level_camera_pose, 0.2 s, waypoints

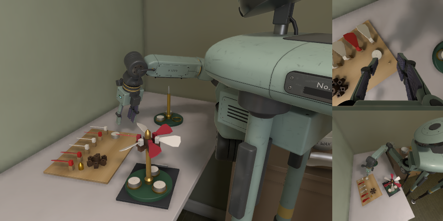R -158 414 901, -23 94 26, 75 0 66, 49. Base. Camera 1362, 0 39 92, 100 -1 0
R461604475477594526575500566049 B500500500

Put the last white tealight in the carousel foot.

R454607471471593524564500577049
